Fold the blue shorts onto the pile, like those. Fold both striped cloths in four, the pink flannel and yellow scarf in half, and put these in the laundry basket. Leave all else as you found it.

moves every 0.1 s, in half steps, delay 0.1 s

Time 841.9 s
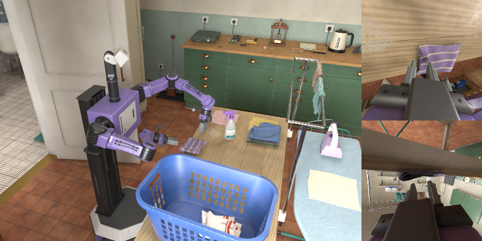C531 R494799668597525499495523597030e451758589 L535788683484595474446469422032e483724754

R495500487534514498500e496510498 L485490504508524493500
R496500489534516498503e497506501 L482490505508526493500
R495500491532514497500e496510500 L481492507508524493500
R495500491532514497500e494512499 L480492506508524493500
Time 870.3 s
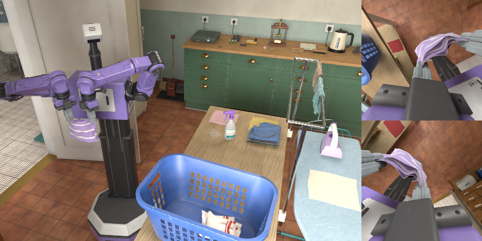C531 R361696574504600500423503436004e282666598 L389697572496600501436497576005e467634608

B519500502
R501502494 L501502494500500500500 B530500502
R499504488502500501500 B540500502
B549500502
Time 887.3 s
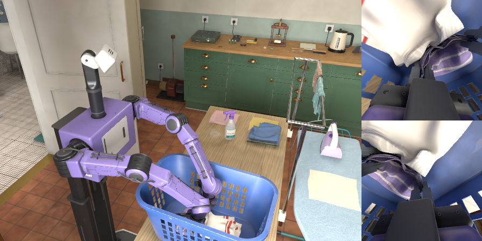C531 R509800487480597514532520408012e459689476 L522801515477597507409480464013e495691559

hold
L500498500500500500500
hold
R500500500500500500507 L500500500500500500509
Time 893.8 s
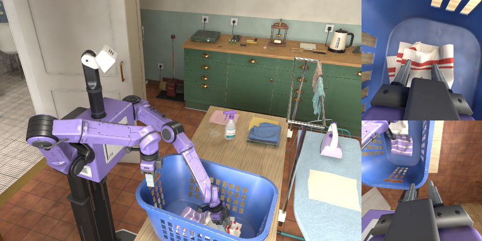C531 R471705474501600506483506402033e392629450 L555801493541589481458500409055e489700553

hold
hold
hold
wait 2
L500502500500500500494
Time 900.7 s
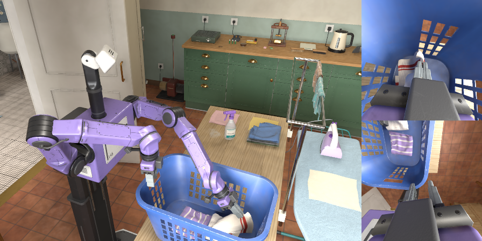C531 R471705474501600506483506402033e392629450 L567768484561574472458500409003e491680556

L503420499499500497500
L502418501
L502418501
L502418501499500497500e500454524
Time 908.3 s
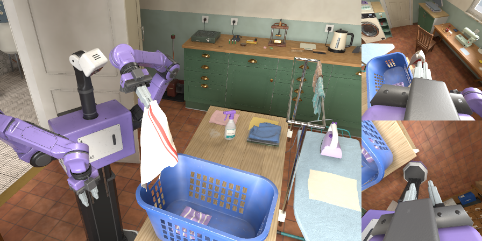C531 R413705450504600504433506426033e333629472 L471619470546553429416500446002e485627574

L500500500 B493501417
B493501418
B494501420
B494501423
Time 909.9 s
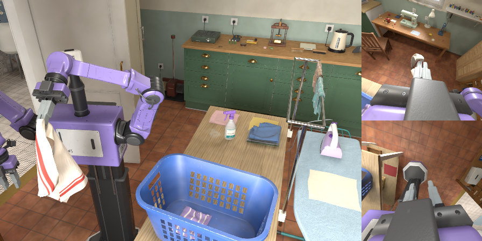C531 R336705469506600501401506488033e290629538 L394619446488553416401500514002e472627516

B488500500
B478500501
B468500502
B458500502
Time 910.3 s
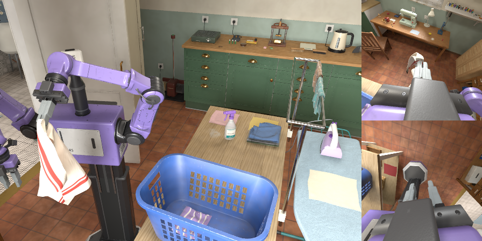C531 R337706474506600501401506488033e291629546 L394620450488553416401500514002e473627524

B450500502
B444500502
B439500501
B435500501
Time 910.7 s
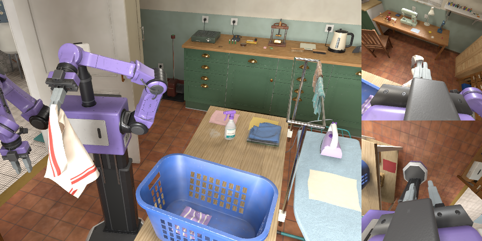C531 R339705497506600501401506488033e294629570 L397619474488553416401500514002e475627548

B432500501
B431500500
B433500500
B435500500
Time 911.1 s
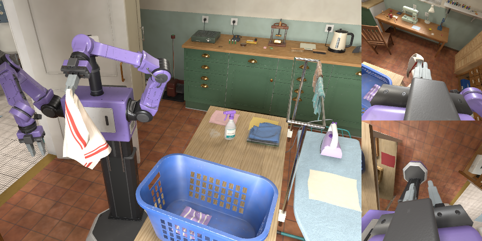C531 R342705523506600501401506488033e296629592 L400619500488553416401500514002e478627570

B439500500
B445500500
B452500500
B459500500
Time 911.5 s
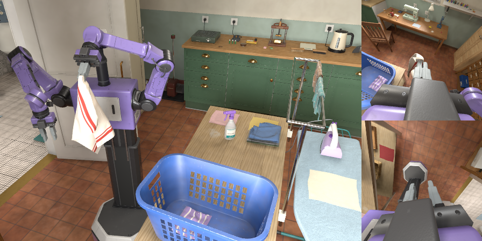C531 R345705552506600500401506488033e300629623 L403619530488553416401500514002e481627602

B468500500
B478500500
B489500500
B497500502
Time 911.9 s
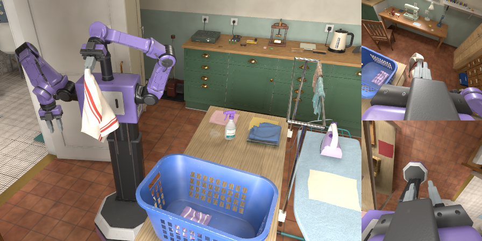C531 R347705565506600500401505488033e301629633 L404619543488552416401500514002e482627612

B500500506
B500500513
B500500522
L503496508 B499500531
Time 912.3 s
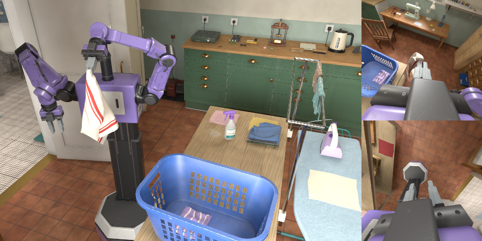C531 R349706562506600501401506485033e302629629 L407620541491553416401500511002e484627615

B499500538
B499500545
R503500497 L503500497 B499500552
L503502497500498500500 B498500558
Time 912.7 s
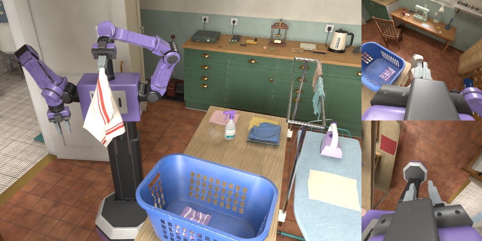C531 R361705558505600501404506473033e307629617 L422619545501553415400500499002e489627628

B498500563
L502498505 B498500568
B498500573
B498500576
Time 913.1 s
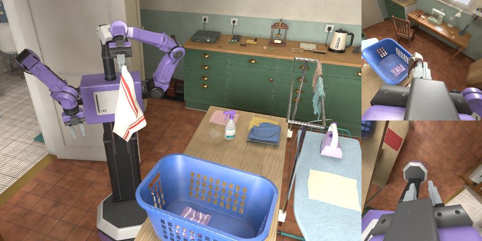C531 R382705554505600503411506455033e317629600 L444619552518553417402500479002e494627648

B498500579
R501500498500498500500 B498500581
B498500583
B497500584
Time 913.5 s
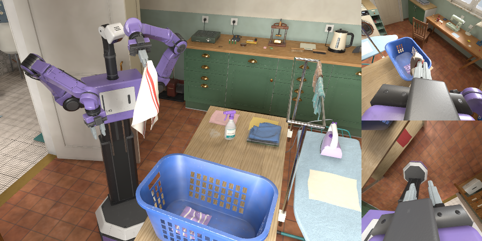C531 R408705554504600504425506434033e334629583 L469619567538553424410500456002e494627672

B497500584
B498500583
B498500581
B498500579
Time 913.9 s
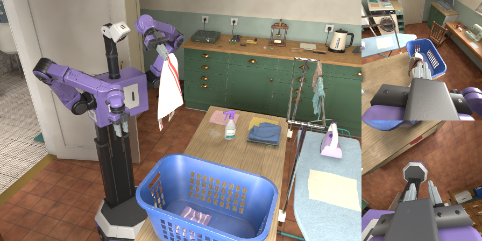C531 R434705561503600505444506417033e355629571 L489619589555553435424500435002e487627696

B498500576
B498500572
R497500501 B498500567
B498500562
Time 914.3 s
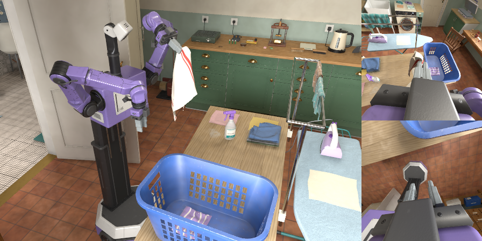C531 R453705570502600505461506408033e371629565 L502619609567553448439500421002e480627711

B498500556
B498500549
B499500542
L499500497 B499500536
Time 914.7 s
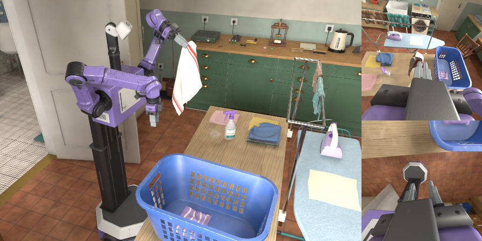C531 R468705583501600505479505402033e390629563 L509619630576553461454500411002e468627728

B499500529
R498500499500502500500 B499500521
B500500512
R497500497 L497500497 B500500505
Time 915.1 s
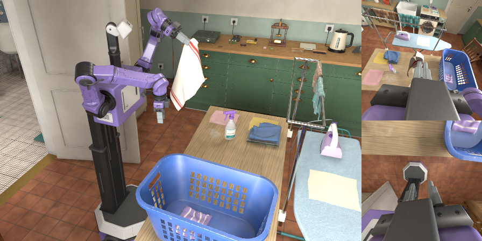C531 R474705589501600505487505401033e396629563 L511619639579553468462500408002e463627732

R499500497
L499500497
hold
hold
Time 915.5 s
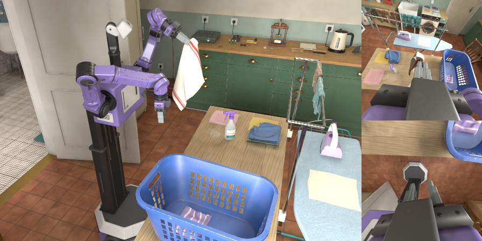C531 R474705589501600506487506401033e396629563 L511619639579553468462500407002e463627732

hold
hold
hold
hold
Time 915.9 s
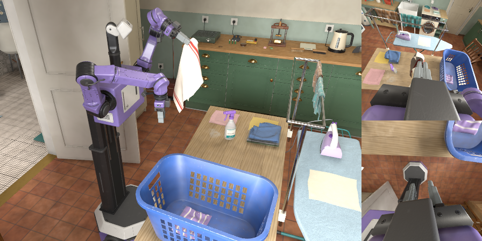C531 R474705589501600505487505401033e396629563 L511619639579553468462500407002e463627732

hold
hold
hold
hold
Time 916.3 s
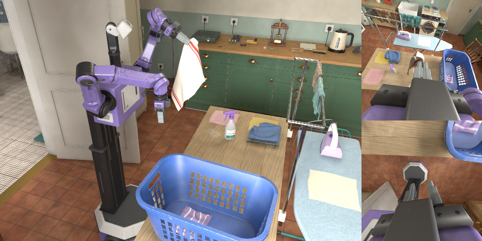C531 R474705589501600505487506401033e396629563 L511619639579553468462500407002e463627732

hold
hold
hold
hold
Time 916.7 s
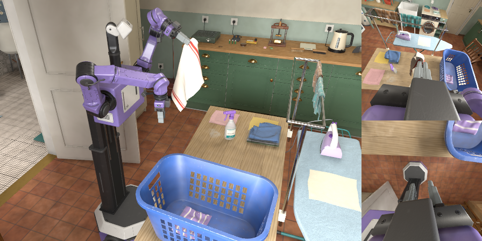C531 R474705589501600505487506401033e396629563 L511619639579553468462500407002e463627732

hold
hold
hold
hold
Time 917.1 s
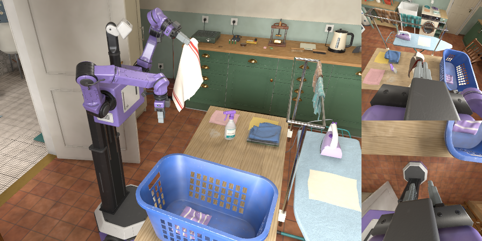C531 R474705589501600505487506401033e396629563 L511619639579553468462500407002e463627732

hold
hold
hold
hold
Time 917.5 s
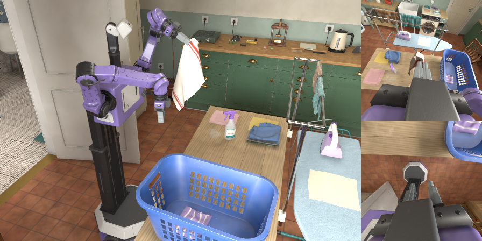C531 R474705589501600505487506401033e396629563 L511619639579553468462500407002e463627732

hold
hold
hold
hold
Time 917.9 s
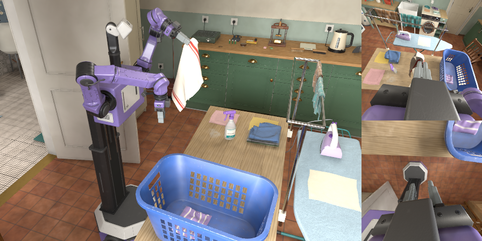C531 R474705589501600505487506401033e396629563 L511619639579553468462500407002e463627732

hold
hold
hold
hold
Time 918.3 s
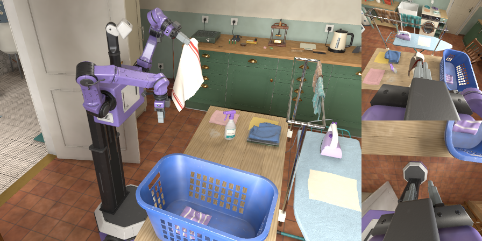C531 R474705589501600505487506401033e396629563 L511619639579553468462500407002e463627732

hold
hold
hold
hold
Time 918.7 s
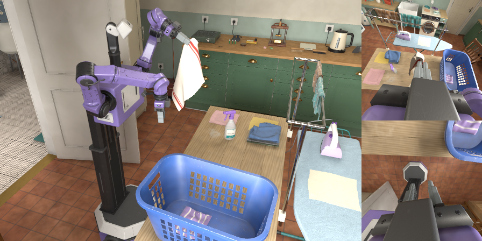C531 R474705589501600505487506401033e396629563 L511619639579553468462500407002e463627732

hold
hold
hold
hold
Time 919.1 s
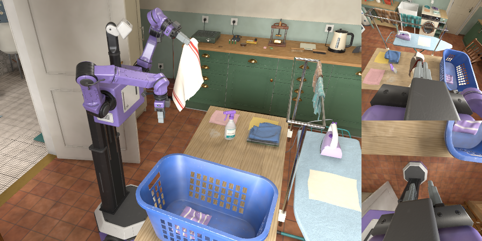C531 R474705589501600505487506401033e396629563 L511619639579553468462500407002e463627732

hold
hold
hold
hold
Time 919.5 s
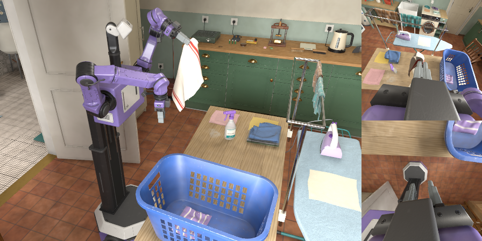C531 R474705589501600505487506401033e396629563 L511619639579553468462500407002e463627732

hold
hold
hold
hold
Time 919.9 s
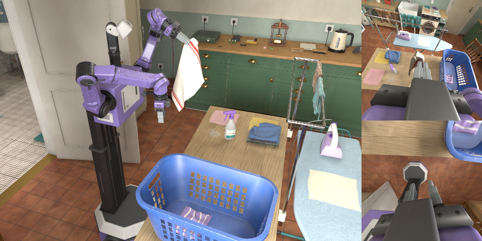C531 R474705589501600505487506401033e396629563 L511619639579553468462500407002e463627732

hold
hold
hold
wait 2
R505500498502494492500e493514477 L503500497
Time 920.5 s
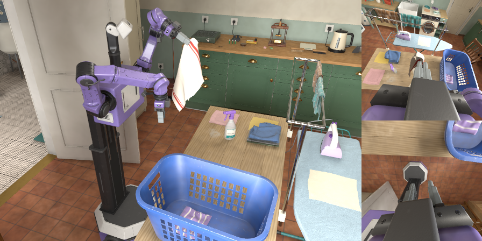C531 R474705589501600505487506401033e396629563 L511619639579553468462500407002e463627732

R512502497501486483500e488528455 L508500497e513504495
R518502495502482477500e484540440 L511500494e521508492
R520502494503480475500e484546440 L514500493e523508493
R520502496503480475500e486550441 L513500495e519508491
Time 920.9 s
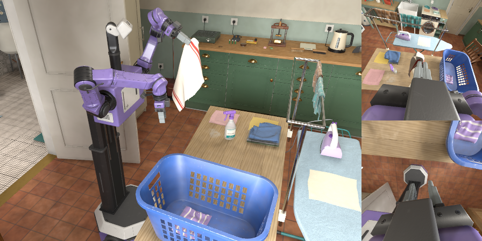C531 R477706589511599507496507400033e394635553 L513619639579553468462500407002e466628731

R521502498504480473500e485554442 L512500497e519508491
R520502500504480473500e486558445 L512498497e518508490
R520502500504480473500e487562448 L512500497e518508490
R520502500502478472500e488564450 L513500495
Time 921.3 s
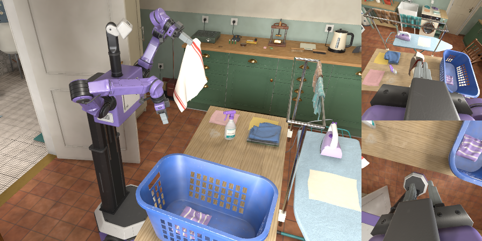C531 R480706588524596511509509401033e392643545 L515619638579553468462500407002e468629730

R520502500503478470500e487568452 L514500493
R522500501503478469500e487570457 L516500494
R521500503503476469500e484570462 L515500496
R521500503503476469500e483564470 L515500496
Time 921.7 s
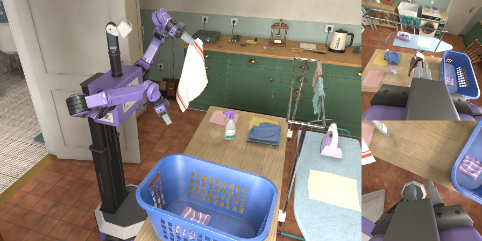C531 R485706588542589518526507404033e389659534 L518619637579553468462500407002e471630728

R520500505503476469500e480558476 L515500496
R520500505503476469500 L516500494
R520500505503476469500 L516500494
R518500508511474472500 L516500494
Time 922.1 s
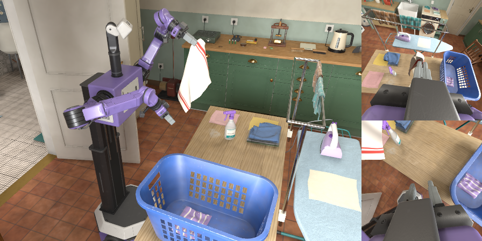C531 R488707589555579528542502409033e386669531 L521619636579553468462500407002e472630727

R518500508519474473500 L515500496
R518500508522476475500 L515500496
R518500508523476478500 L516500494
R518498513523476478500 L516498494
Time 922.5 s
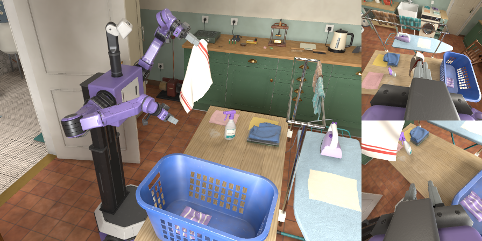C531 R492707591562564545557503418033e383677529 L524619635579553468462500407002e473631725

R517498515522476477500 L516498494
R517498515522478477500 L515500496
R517498516521478479500 L515500496
R517498516521478479500 L515500496
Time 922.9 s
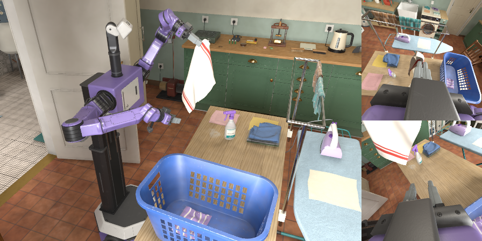C531 R495706593561548563569506428033e384681528 L527619634579553468462500407002e474631724

R517498516521478479500 L513500495
R517498516518478480500 L513500495
R514498517518480480500 L512498497
R513496519517480482500 L512498497e510506492
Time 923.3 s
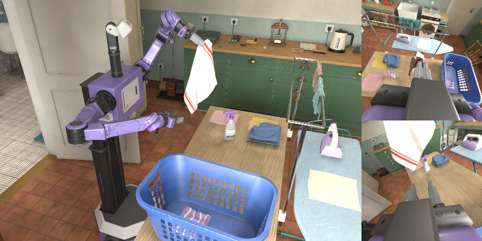C531 R498706596557531576579505439033e389683527 L529619633579553468462500407002e474631722

R513496519519480482500 L511500496
R513496519519482482500 L511500496
R514498517517484482500 L512500497
R508498512512490488500
